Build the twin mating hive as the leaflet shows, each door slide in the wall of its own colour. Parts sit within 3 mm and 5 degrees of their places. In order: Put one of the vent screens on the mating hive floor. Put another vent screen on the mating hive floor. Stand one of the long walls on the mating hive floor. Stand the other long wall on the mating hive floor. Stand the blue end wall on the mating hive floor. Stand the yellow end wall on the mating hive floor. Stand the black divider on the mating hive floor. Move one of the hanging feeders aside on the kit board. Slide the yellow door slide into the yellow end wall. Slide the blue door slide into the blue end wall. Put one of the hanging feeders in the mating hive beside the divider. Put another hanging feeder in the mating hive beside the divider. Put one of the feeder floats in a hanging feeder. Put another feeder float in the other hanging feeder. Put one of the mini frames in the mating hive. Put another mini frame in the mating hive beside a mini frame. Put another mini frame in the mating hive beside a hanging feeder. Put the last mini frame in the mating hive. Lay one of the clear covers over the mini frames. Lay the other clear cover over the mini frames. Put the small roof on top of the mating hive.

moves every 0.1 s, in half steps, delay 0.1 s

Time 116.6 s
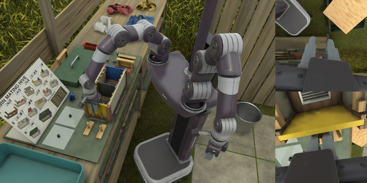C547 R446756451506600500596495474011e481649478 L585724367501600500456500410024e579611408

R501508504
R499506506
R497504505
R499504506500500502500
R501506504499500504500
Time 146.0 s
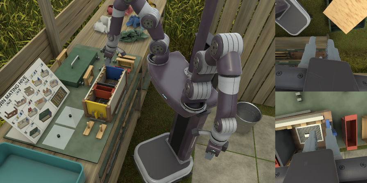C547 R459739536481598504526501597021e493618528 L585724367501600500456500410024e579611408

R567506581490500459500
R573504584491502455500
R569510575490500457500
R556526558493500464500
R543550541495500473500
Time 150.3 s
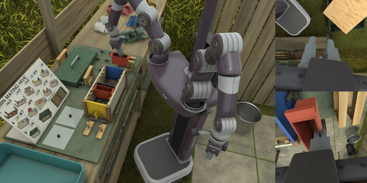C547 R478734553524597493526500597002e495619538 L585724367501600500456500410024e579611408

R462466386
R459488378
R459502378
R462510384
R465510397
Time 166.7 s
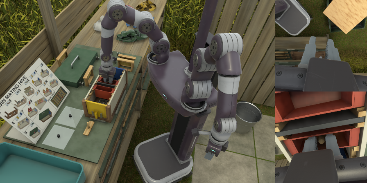C547 R461755505500600500404500527022e478631508 L585724367501600500456500410024e579611408

R500448500
R499434494500506500500
R496436481500514500500
R486454456500528500500
R476474434500544498514
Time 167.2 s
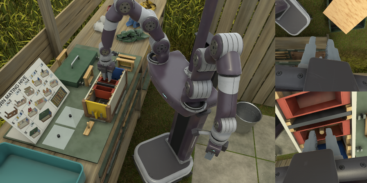C547 R459741500499600499407500537022e488622506 L585724367501600500456500410024e579611408

R467492412498560498500
R458502396498570500500
R456506385500576500500
R454506381500580500500
R456506381498582502500
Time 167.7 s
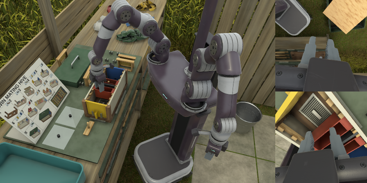C547 R449740473501600501446500584036e485628491 L585724367501600500456500410024e579611408

R456506383498580502500
R459506388498576502500
R460508392498574502500
R465524409498562502500
R473546429498548502500
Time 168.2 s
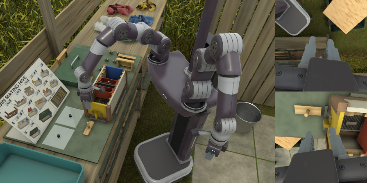C547 R438743444501600501510499599036e481643476 L585724366501600500456500410024e579611408

R484574456498532502500
R493592476498518502500
R495586493498508502500
R500566502
R501538504
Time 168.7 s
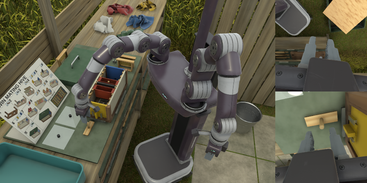C547 R436762437501600500526499596036e476660469 L585724367501600500456500410024e579611408

R502514502
hold
hold
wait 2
R499498504
R499498506
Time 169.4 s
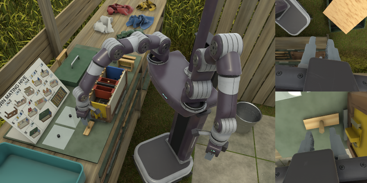C547 R436764437500600500526500597036e476661469 L585724367501600500456500410024e579611408

hold
hold
hold
R502518502
R502538502
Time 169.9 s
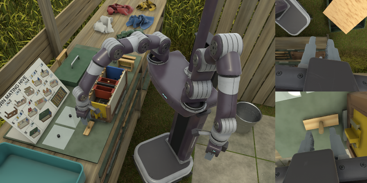C547 R435765438500600500526500597036e475662469 L585724367501600500456500410024e579611408

R502544502
R500532502
R502520502
hold
hold
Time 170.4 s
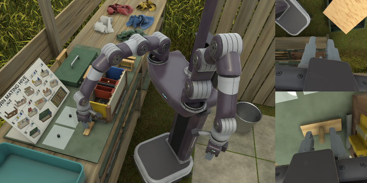C547 R435773438500600500526500597036e474669468 L585724367501600500456500410024e579611408

R502496502500500502464
hold
hold
hold
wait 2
R500472502
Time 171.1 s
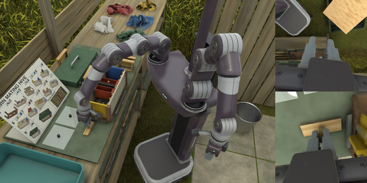C547 R435773438500600500526500597011e474668468 L585724367501600500456500410024e579611408

R500440502
R502404502
R504382503
R503364505500498500500
R507364507500494498500
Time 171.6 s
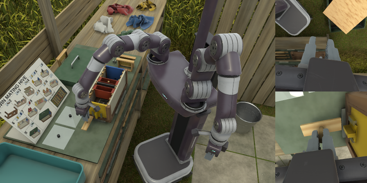C547 R436752438499600499526501597011e479650472 L585724367501600500456500410024e579611408

R519378516500484498500
R536400525500470498500
R557438540501452496500
R571472555501438494500
R574494568501426494500
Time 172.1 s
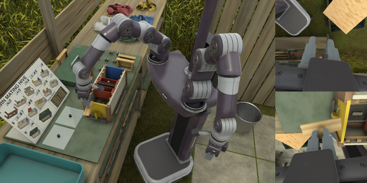C547 R445728444500600499499501600011e489630480 L585724367501600500456501410024e579611408

R568502579501420494500
R554506588501416494500
R538508595501416496500
R518508602503416496500
R504506605503420496500
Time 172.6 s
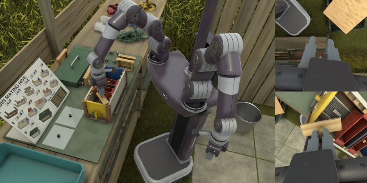C547 R458729465503600500433503574011e495621491 L585724367501600500456500410024e579611408

R493508598505428497500
R489510584505442497500
R490512561504456499500
R492512541502470500500
R498508522502484500500
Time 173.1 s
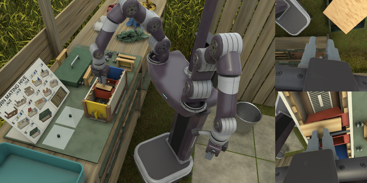C547 R456732485504600504405503530011e492621499 L585724367501600500456500410024e579611408

hold
hold
R500500500
R500502500
R500516500
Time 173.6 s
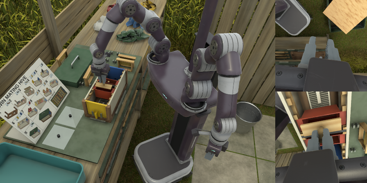C547 R456733487504600505404503526011e491621499 L585724367501600500456500410024e579611408

R502528500500502500500
R502526500
R500516500
R498506500
R498502500498500500500
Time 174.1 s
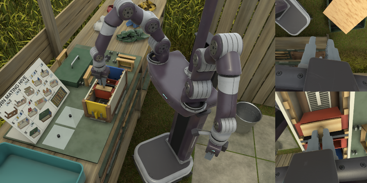C547 R456738486504600505404503527011e488624497 L585724367501600500456500410024e579611408

R500506502495500503500
R501510504491500506500
R505516505491500506500
R507518507493500505500
hold
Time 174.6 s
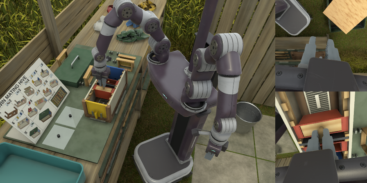C547 R456741487501600499404501527011e487625499 L585724367501600500456500410024e579611408

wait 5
R502500500
hold
hold
hold
R502516500
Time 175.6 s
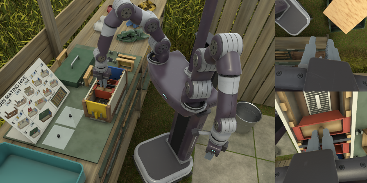C547 R456742487500600499404500527011e487625499 L585724367501600500456500410024e579611408

R502534500
R500546502
R500548502
R500540502
R502526502
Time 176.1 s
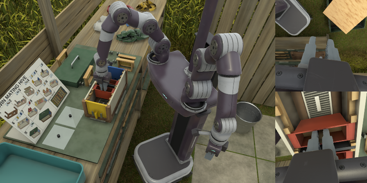C547 R456752487500600499404501527011e481633497 L585724367501600500456500410024e579611408

R504512503
hold
hold
hold
R500500500502500500511
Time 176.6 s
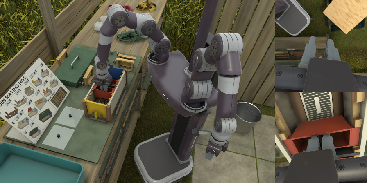C547 R456755487500600499404500527011e480634496 L585724367501600500456500410024e579611408

hold
hold
R502500502
hold
hold
hold
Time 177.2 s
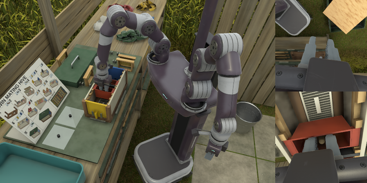C547 R456755487500600500404500527022e480634496 L585724367501600500456500410024e579611408

R500474500
R500450502
R504438509500504500500
R510444520500508500500
R515454546500520500500
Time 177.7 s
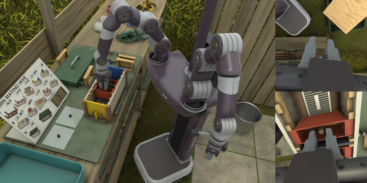C547 R457744489499600499405500530022e487626499 L585724367501600500456500410024e579611408

R524468572500532500516
R531482600500546500500
R538492618500554498500
R540498626500558498500
R544502629500558500500
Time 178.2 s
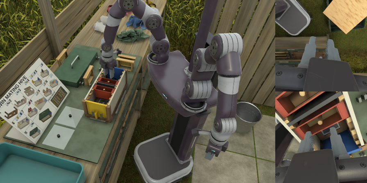C547 R465740514500600498424501565038e492620515 L585724367501600500456500410024e579611408

R542502629502558500500
R544502629502560498500
R544502629502560498500
R543502631502560498500
R542502629502558498500
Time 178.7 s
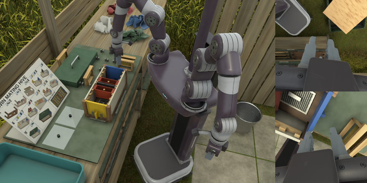C547 R475740547499600498468501595038e498619536 L585724367501600500456500410024e579611408

R542504629502558498500
R542512629502558498500
R541524622505556497500
R535546603503548496500
R526564575502534498500
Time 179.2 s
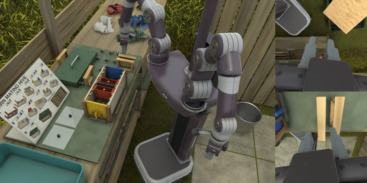C547 R485745577499600498517502599038e503626556 L585724367501600500456500410024e579611408

R516568544502520498500
R506558520504510499500
R501534506
R500512500502500500500
hold
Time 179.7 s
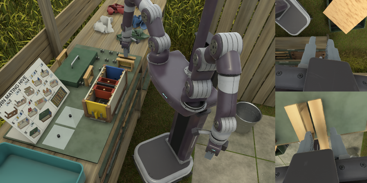C547 R487757584500600500526500596038e501635565 L585724367501600500456500410024e579611408

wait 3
R500500498
hold
hold
R498498498
hold
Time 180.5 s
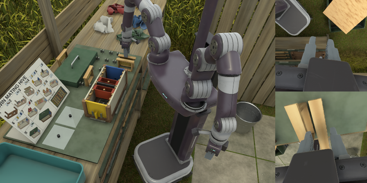C547 R487757584500600500526500597038e501635565 L585724367501600500456500410024e579611408

hold
R502516500
R502534500
R500536500
R500528500
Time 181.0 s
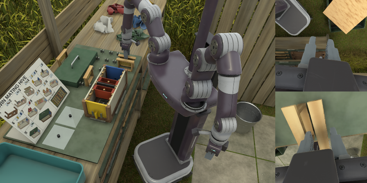C547 R487762584500600500526500597038e499640567 L585724367501600500456500410024e579611408

R500516498
hold
hold
R500498498500500500462
hold
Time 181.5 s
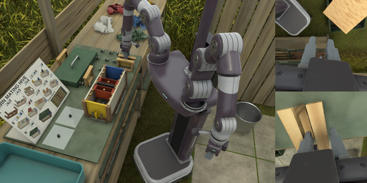C547 R487765584500600500526500597033e498642568 L585724367501600500456500410024e579611408

hold
hold
hold
hold
R500474498
R500446498
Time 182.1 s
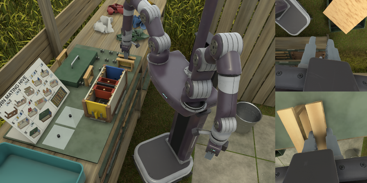C547 R487763584500600500526500597023e499640567 L585724367501600500456500410024e579611408

R500416500
R499398496
R494394478
R488400459
R475414430
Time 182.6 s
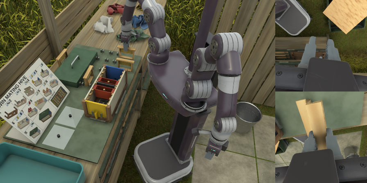C547 R486738579499600501526500597023e507622553 L585724367501600500456500410024e579611408

R466432405
R461448388
R458460382
R457466379
R457468377
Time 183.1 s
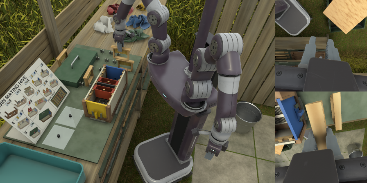C547 R476725552500600501526499597023e510612531 L585724367501600500456500410024e579611408

R457472377
R459478380496502501500
R460486384
R463498397
R473516423
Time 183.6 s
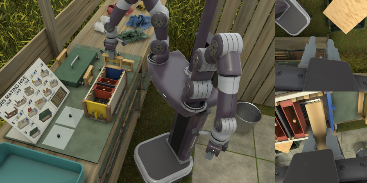C547 R466721522500600501527499596023e509610518 L585724367501600500456500410024e579611408

R485528454
R492522480
hold
hold
R502500500
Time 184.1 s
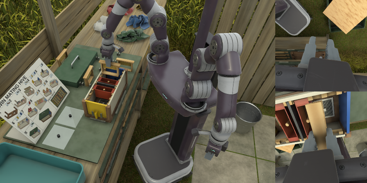C547 R464725516500600499527501596023e504612516 L585724367501600500456500410024e579611408

R502502500
R500514500498500500500
R500530500
R502540500
R500540500
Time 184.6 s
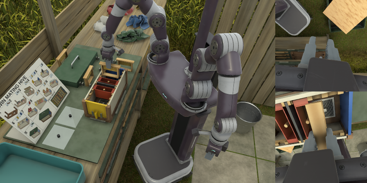C547 R464730516500600498527501596023e500615516 L585724367501600500456500410024e579611408

R500542500498500502500
R500544500495500503500
R500550500493500505500e458528508
R498552500493500507500e457534510
R500546502493500505500e467532510
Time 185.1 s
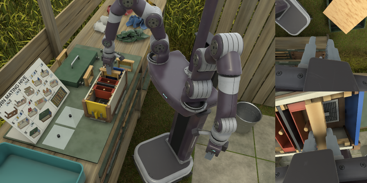C547 R463743515497600494527506596023e490622518 L585724367501600500456500410024e579611408

R500536502493500505500
R500522500
R502512500
R504506499
R504504499500500498500
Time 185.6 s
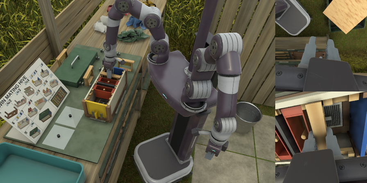C547 R463749515495599491527510596023e487627519 L585724367501600500456500410024e579611408

R502506500
R500508502498500498500
R501506504498500498500
R503502507
R503504505504500499500
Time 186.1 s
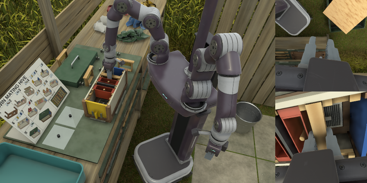C547 R463751516497599490527510596023e485628520 L585724367501600500456500410024e579611408

R502506502509502498500
R502508500511500496500
R500510500509500498500
R498508500506500499500
hold
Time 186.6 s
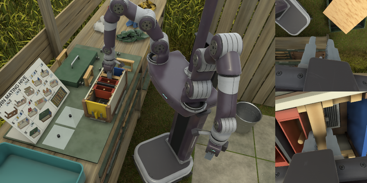C547 R463753516500600498527502596023e480629517 L585724367501600500456500410024e579611408

hold
hold
R502500500500500500510
R502500500500500500506
hold
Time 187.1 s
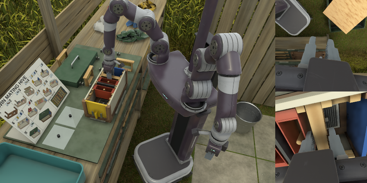C547 R464753516500600499527501596029e480629517 L585724367501600500456500410024e579611408

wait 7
R502498502
hold
hold
hold
R500472500
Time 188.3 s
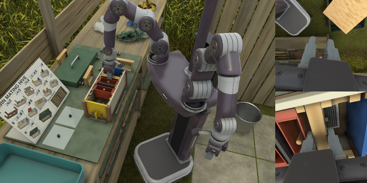C547 R464753516500600499527501596029e480629517 L585724367501600500456500410024e579611408

R501446504
R509438518498500498500
R518450540499500494500
R532472576498500489500
R540494604497500485515
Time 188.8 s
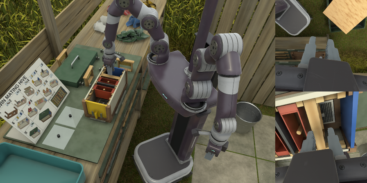C547 R466741522502600498527502596029e490620522 L585724367501600500456500410024e579611408

R547508624497500483500
R549514630499498484500
R555516633499498484500
R553518631500500482500
R549528620499500484500
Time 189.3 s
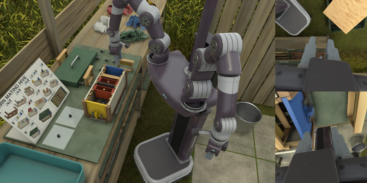C547 R478744553515599494526502596044e492625545 L585724367501600500456500410024e579611408

R541542602501498486500
R529554569502498490500
R515554536
R505534513503500496500
R502512502502500498500
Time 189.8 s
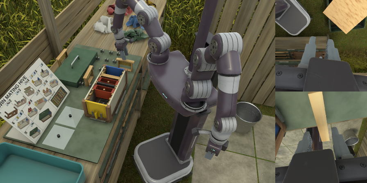C547 R486755572524597493526501597044e490637559 L585724367501600500456500410024e579611408

hold
hold
hold
hold
R502516500
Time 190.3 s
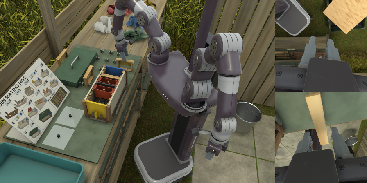C547 R486756572525597494526500597044e489637559 L585724367501600500456500410024e579611408

R502534500
R502538498
R500530500
R500516500
hold
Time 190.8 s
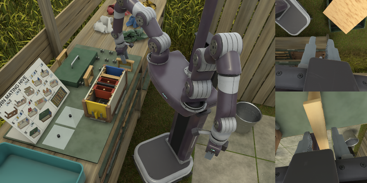C547 R486763573525597494526500597044e487643562 L585724367501600500456500410024e579611408

hold
R500498498500500500460
R500498498498500500460
R500498500500500500460
R500498500500500500490
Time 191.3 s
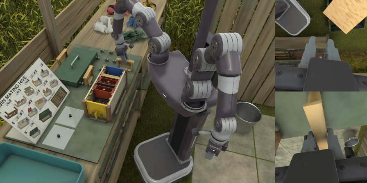C547 R486764572525597493526500597023e487643562 L585724367501600500456500410024e579611408

R500498500500500500490
R502498500500500500490
hold
hold
R500498498
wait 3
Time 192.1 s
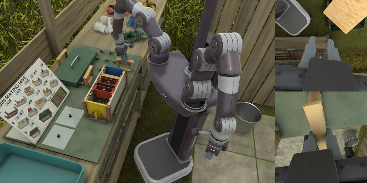C547 R486764572525597493526500597023e487643562 L585724367501600500456500410024e579611408

R500472500
R500440500
R502408498
R502388492
R492384470
